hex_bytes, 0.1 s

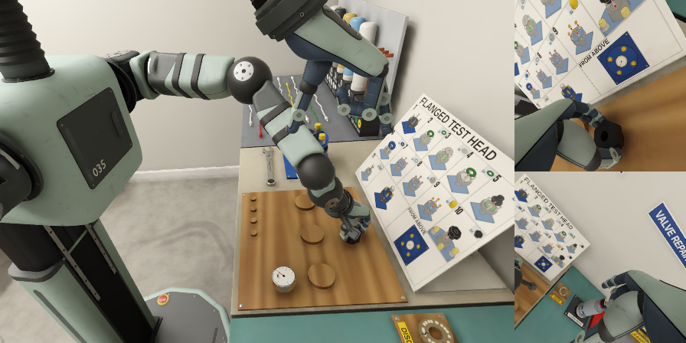R 80 146 276, -1 100 0, 99 1 -12, 61, tips 13 -11 103, 13 89 104, 5 37 62, -9 34 56. L 201 548 472, 0 100 -1, -85 0 -53, 37, tips 13 -15 104, 20 -64 105, 6 -64 105, -8 -34 53. Base. Camera 573, -4 59 81, 100 6 0

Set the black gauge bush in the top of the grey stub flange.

8008008008008008003F8800800800800800800800800800800800800800800800800800800B928008008008008008008008008008007FF7F4800800800
